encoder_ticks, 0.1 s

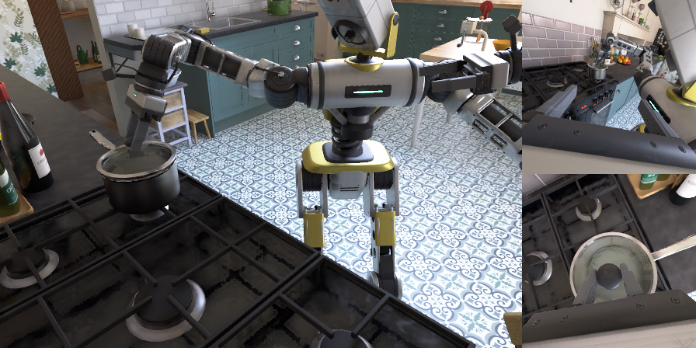R joints 53 119 -39 114 -91 84 59, 291 -567 1087, 27 -39 -88, -83 -56 0, 40. L joints 51 37 -8 126 -56 75 -17, 294 77 1212, -14 -98 -16, -99 14 -3, 110. Torso joints 373. Camera 1056 -252 1446, -86 -3 -51, -1 100 -4
2649,3407,1606,3342,1016,3003,2720,40,2633,2464,1962,3478,1409,2905,1859,110,373

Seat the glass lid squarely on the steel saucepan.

2654,3412,1589,3351,1011,2989,2725,30,2632,2464,1963,3478,1410,2905,1859,110,373
